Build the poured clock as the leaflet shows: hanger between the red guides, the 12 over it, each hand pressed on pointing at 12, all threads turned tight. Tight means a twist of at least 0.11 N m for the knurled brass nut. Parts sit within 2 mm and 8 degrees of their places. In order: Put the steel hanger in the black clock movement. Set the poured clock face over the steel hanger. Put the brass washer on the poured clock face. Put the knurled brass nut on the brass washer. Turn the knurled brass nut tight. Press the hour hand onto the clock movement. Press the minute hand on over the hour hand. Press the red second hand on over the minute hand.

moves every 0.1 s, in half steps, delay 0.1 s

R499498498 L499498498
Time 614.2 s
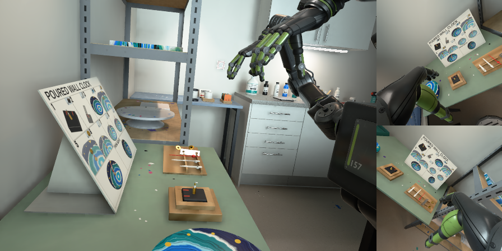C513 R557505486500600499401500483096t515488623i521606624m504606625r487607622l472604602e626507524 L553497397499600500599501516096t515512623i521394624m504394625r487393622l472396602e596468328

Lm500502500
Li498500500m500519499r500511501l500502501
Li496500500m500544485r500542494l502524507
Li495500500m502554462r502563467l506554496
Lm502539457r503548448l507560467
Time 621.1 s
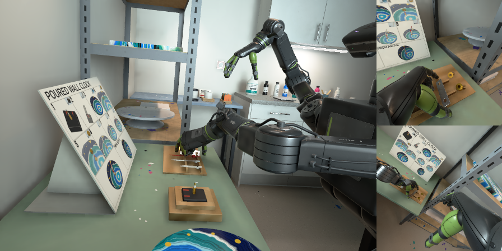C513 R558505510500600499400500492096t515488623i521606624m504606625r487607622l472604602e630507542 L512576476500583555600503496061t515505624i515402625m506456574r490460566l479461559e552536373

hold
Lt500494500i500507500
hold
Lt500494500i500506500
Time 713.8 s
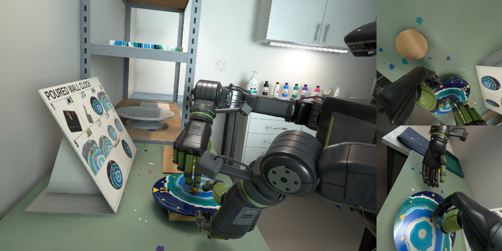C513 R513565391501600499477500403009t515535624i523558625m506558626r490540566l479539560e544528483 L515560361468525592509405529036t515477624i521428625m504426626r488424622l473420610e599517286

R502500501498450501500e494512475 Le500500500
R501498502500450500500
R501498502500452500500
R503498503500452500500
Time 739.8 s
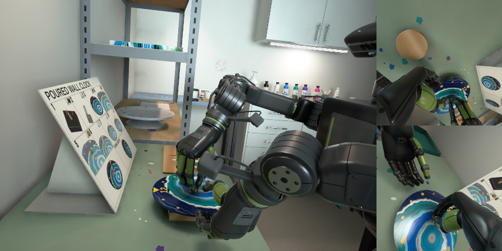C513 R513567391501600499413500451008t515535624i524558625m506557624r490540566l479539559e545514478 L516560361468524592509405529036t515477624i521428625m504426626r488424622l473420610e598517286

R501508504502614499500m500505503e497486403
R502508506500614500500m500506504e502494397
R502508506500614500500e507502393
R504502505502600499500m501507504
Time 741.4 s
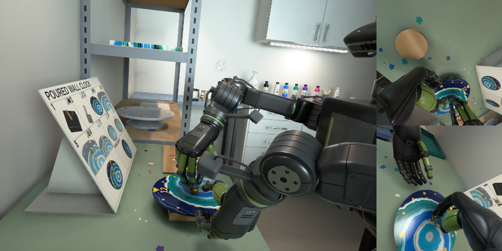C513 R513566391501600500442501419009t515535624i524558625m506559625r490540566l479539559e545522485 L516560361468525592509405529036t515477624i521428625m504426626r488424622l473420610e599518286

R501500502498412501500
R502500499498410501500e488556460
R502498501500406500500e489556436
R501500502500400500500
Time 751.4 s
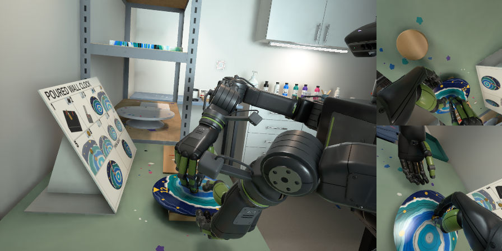C513 R513568390501600499423500437008t515535624i523559625m506557625r490540566l479539559e545516482 L516560361468524592509405529036t515477624i521428625m504426626r488424622l473420610e598518286

R502508506502610499500
R502508506502614501500e497482403
R502508506502614499500e503488393
R501504504500614500500m499501500
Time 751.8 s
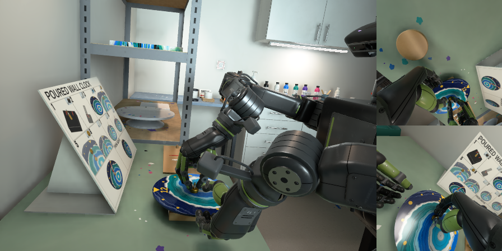C513 R513568391501600499401501510010t515535624i523559625m507561627r490540566l479539559e545512463 L515560361468524592509405529036t515477624i521428625m504426626r488424622l473420610e598517286

R503500503502602501500m499498498
R502488501502560501500
R502480501
R503482503
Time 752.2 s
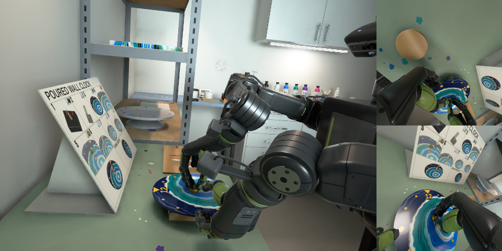C513 R513567391501600500422501563009t515535624i523559625m506559626r490540566l479539559e546513451 L515560361468524592509405529036t515477624i521428625m504426626r488424622l473420610e598518286

hold
hold
hold
hold
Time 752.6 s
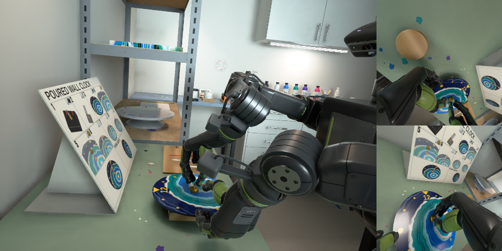C513 R513566391501600500422501563009t515535624i523559625m506559625r490540566l479539559e547513451 L516560361468525592509405529036t515477624i521428625m504426626r488424622l473420610e598518286

R501500502500458500500t500497500i500502500m500502500
R502500501498414501500t500491500i500508500m500508500e490492578
R503500503498396501500i500508500
R503502503499396498500e496504595
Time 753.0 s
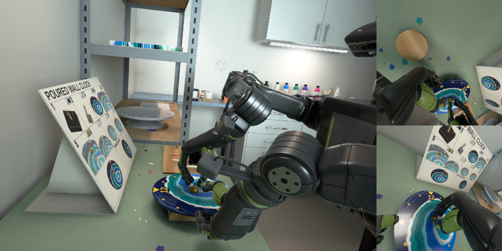C513 R513566391501600499404501528020t515530624i523564625m506564625r490540566l479539559e545512464 L515560361468524592509405529036t515477624i521428625m504426626r488424622l473420610e598518286

R502502501499396498500
R502502501498396501500
R502502501498400501500
R502502501500402500500e504532555
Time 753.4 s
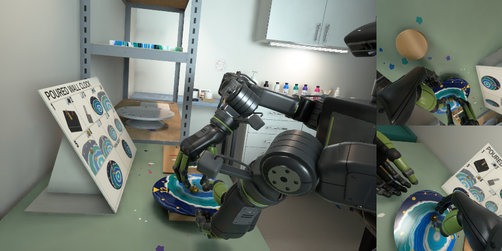C513 R513567391501600500411501454026t515526624i523567625m506567625r490540566l479539559e545517481 L515560361468524592509405529036t515477624i521428625m504426626r488424622l473420610e599518286

R501500502498406499500
R501498502498410499500
R501500502498414499500
R501500502498414501500
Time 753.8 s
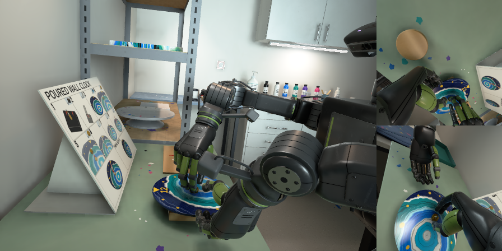C513 R513567391501600500460500408026t515526624i523567625m506567625r490540566l479539559e545525485 L515560361468525592509405529036t515477624i521428625m504426626r488424622l473420610e599518286

R502500501498418501500e488552462
R502498501498448501500
hold
hold
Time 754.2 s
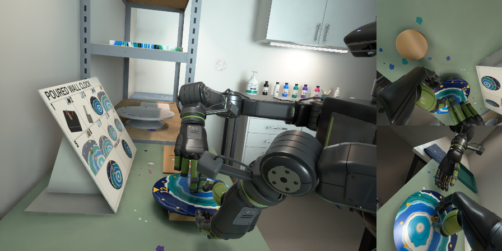C513 R513567391501600499505499400026t515526624i523567625m506567625r490540566l479539559e544532480 L515560361468525592509405529036t515477624i521428625m504426626r488424622l473420610e599518286

R503498503500500500500
hold
hold
R501502502t500502500m500499500
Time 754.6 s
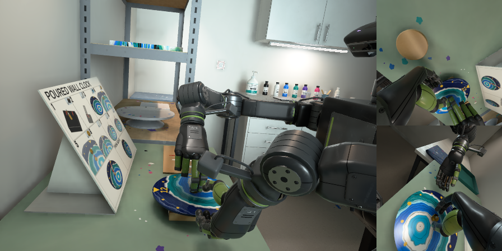C513 R513567391501600499506499400026t515526624i523567625m506567625r490540566l479539559e544532480 L515560361468524592509405529036t515477624i521428625m504426626r488424622l473420610e599518286

R501506502t500501500i500499500
R501510504
R501508504
R501504504
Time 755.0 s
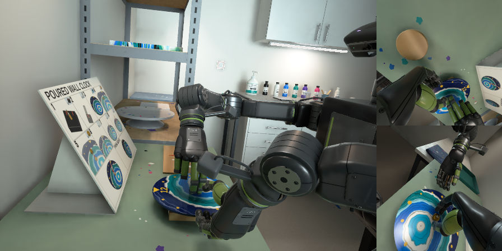C513 R513569391501600499506499400024t515527624i523566625m506566625r490540566l479539559e544533480 L515560361468525592509405529036t515477624i521428625m504426626r488424622l473420610e599518286

hold
hold
Rt500505500i500496500m500495500
hold
Ri500495500m500494500
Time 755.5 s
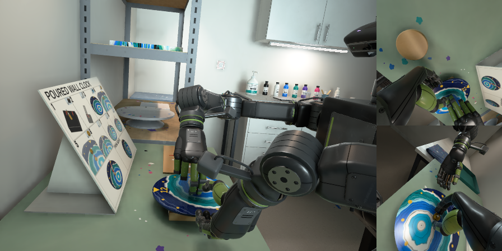C513 R513569391501600499505499400018t515530624i523563625m506563626r490540566l479539559e544533480 L515560361468525592509405529036t515477624i521428625m504426626r488424622l473420610e599518286

Rt500505500i500495500m500494500
Rt500499500i500495500m500500499
Rt500504498i500499499m500497498
Rt501513496i499496498m500494497r500501498l500500498
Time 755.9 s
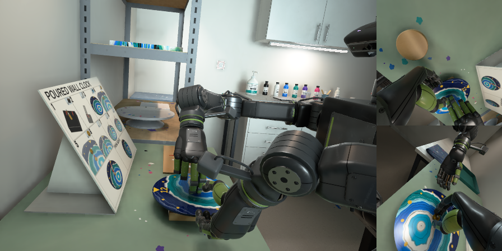C513 R513569391501600499506499400016t515530625i524560626m506561625r490540566l479539559e544533480 L515560361468524592509405529036t515477624i521428625m504426626r488424622l473420610e599518286

Rt502519494i499493497m500491496r500500497
Rt501515496i499494498m500492497r500500497l501500497
Rt501513496m499492497r500500497
Rt500513496r500500497l501501498
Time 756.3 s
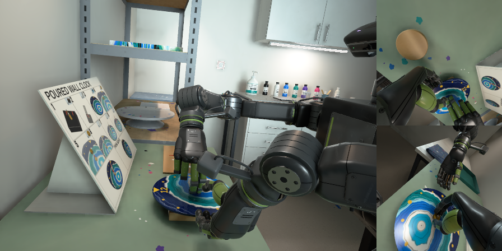C513 R513570391501600499505499400013t516532624i524560625m507561625r490540563l479539556e544533480 L515560361468525592509405529036t515477624i521428625m504426626r488424622l473420610e599518286

Rr500500497l501501498
hold
R501498502500502500500r500500497l500500498
R501498502500510500500
R502498501500516500500r500501497l500500498
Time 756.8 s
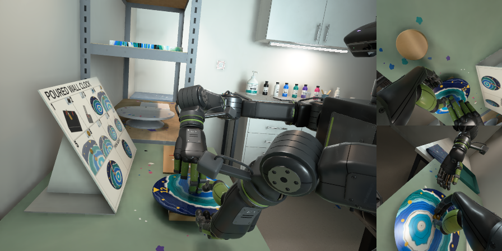C513 R513570391501600499504499400013t516532624i524560625m506560625r490540559l479540553e544533481 L515560361468525592509405529036t515477624i521428625m504426626r488424622l473420610e599518286

R502498501500520500500
R501498502500520500500
R501498504500520500500r499501499l500501499
R501498504500520500500
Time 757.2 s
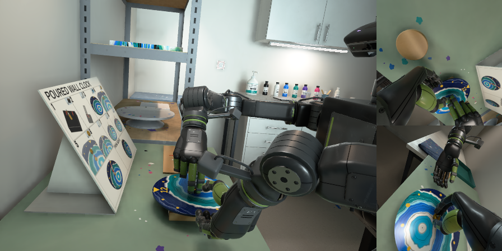C513 R513570391501600499490499401013t514532624i524559625m506561625r490541557l479540552e544532483 L516560361468524592509405529036t515477624i521428625m504426626r488424622l473420610e599518286

R501498502500520500500
R501498502500520500500t503514496r500502499l500501500
R501498502500520500500
R501498502501520502500t504515495i499494498
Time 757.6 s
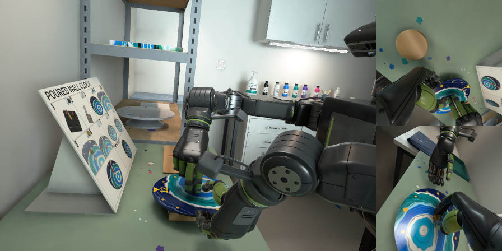C513 R513570391502600499475500403012t514533624i524559625m506560625r490543556l478542551e545530485 L516560361468525592509405529036t515477624i521428625m504426626r488424622l473420610e599518286

R501498502501520502500t504515495m500491497
R501498502500520500500t505517494i498493497m500491496
R501498502500522500500t505518494i498492498m500490496
R501498502500522500500
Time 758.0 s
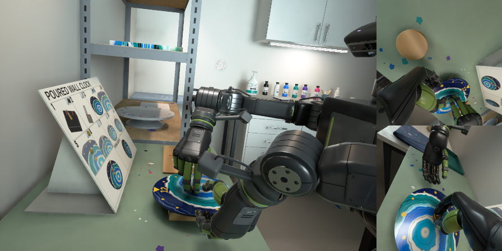C513 R513569391501600499461500408011t513533624i524559625m506560625r490543556l478542551e545528486 L516560361468524592509405529036t515477624i521428625m504426626r488424622l473420610e599518286

R501498502500520500500i498492497
R501498502500520500500t506519493e500488500
R499500502500520500500 Le500500500
R499500502500520500500t508519494m499489495e501484496
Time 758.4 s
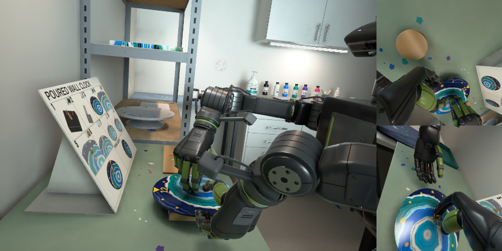C513 R513569391501600499448500415011t512534624i524558624m507560626r490543556l478542551e545526486 L515560361468524592509405529036t515477624i521428625m504426626r488424622l473420610e598517286

R501500504500522500500
R499498502500522500500
R499498502500520500500t509519493
R499500502502520501500
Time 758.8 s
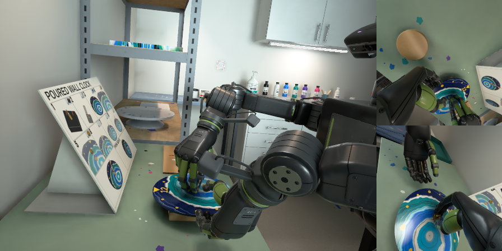C513 R513569391502600499436500423011t512533624i525558624m506559625r490543556l478542551e545524485 L516560361468524592509405529036t515477624i521428625m504426626r488424622l473420610e599518286

R499500502501522502500
R499498502500522500500
R499498502500522500500
R499498502500522500500t510519493i497492497m500491496
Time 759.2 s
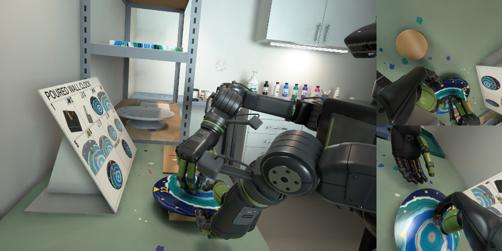C513 R513570391502600499425501434011t513533624i525559624m506559625r490543556l478542551e545523483 L516560361468524592509405529036t515477624i521428625m504426626r488424622l473420610e599518286

R499498502500520500500
R499498502501520502500
hold
R502498501500504500500
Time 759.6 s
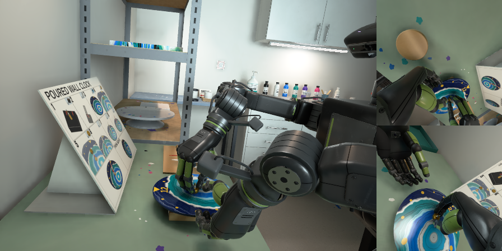C513 R513570391501600499416500445012t515532624i524560625m507558625r490543556l478542551e545522482 L515560361468525592509405529036t515477624i521428625m504426626r488424622l473420610e598518286

hold
Ri498490497m499495498
Rt506515495i498492497m499496498
R504498499t502505499i499497499m500499500
R505498496t500499500i500501500m501502500
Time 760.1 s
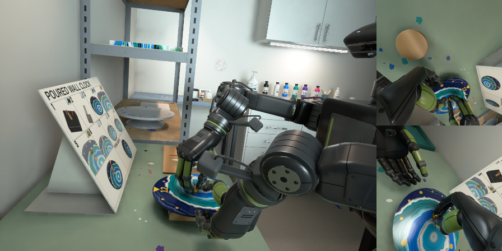C513 R513570391501600499416500446012t516532624i523561625m506556624r490543556l478542551e545522482 L515560361468525592509405529036t515477624i521428625m504426626r488424622l473420610e599518286

Rt500497500i500503500m501504500
Rt501495500i500504500m500505500
hold
Rt500498500i500501500m500503500
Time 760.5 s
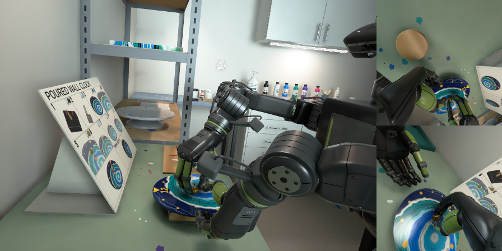C513 R513569390501600499416500446021t516527624i523565625m506562624r490543556l478542551e545522481 L516560361468524592509405529036t515477624i521428625m504426626r488424622l473420610e599518286

Rm500504500r500499502l500500503
Ri500501500r500498506l501498505
Rm500502501r500499504l501497504
Rm500501501r500499506l501498504
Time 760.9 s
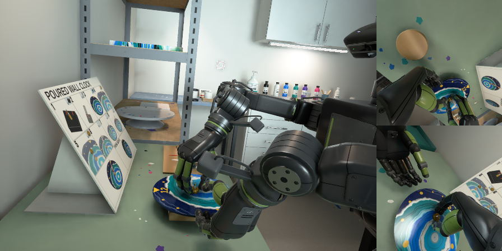C513 R513570391501600499416501445024t515527624i523566625m506566625r490541560l479540556e545522481 L515560361468525592509405529036t515477624i521428625m504426626r488424622l473420610e599518286

Rr500499505l500499504
Rl500500502
Rt500505500i500496500m500495500r500500502l500500502
R502498501r500500501
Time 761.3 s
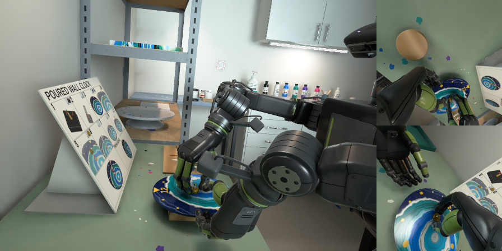C513 R513570391501600499416501445023t515528624i523565625m506565626r490540565l478539559e545522481 L515560361468524592509405529036t515477624i521428625m504426626r488424622l473420610e599518286

Rt500505500i500496500m500494500
Rt500499500i500496500m500495500
Ri500495500m500499500
Rt500505499i500499500m500498499
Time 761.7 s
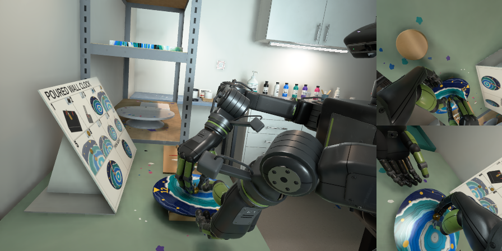C513 R513569390501600499416501445016t515529625i524560626m506560626r490540566l478539560e545522481 L515560361468524592509405529036t515477624i521428625m504426626r488424622l473420610e599518286

Rt501516496i499497498m500495497r500500498l500500498
Rt502523493i499493497m499491496r500500497l501500497
Ri499491497m499490496r500500497
Rt503520493i499490497r500500497l501501497
Rt503520493i498490497r500500497
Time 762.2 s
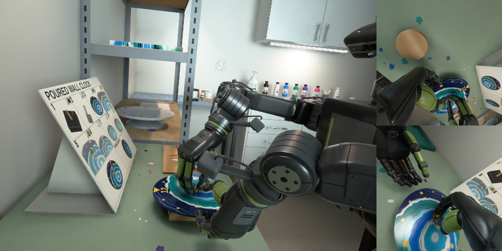C513 R513570391501600499416501445012t514533624i524560625m506559625r490540563l479539557e545522481 L516560361468525592509405529036t515477624i521428625m504426626r488424622l473420610e599518286

Rt503521492m500490495r500500497l500500498
Rt503522492r500500497l500500498
Rt504522492i498490496m499489495l500500498
R502498501500508500500t504523491m499489495r500501497l500501498
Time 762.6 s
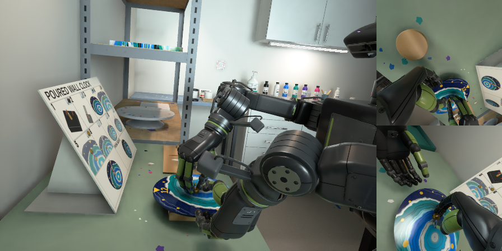C513 R513570391501600499416501445012t514532624i524560625m506559625r490540559l479540554e545522481 L515560361468525592509405529036t515477624i521428625m504426626r488424622l473420610e599518286

R502498501500516500500i498489496l500501498
R501498502500520500500
R501498502500520500500r499501499l500501499
R501496502500520500500
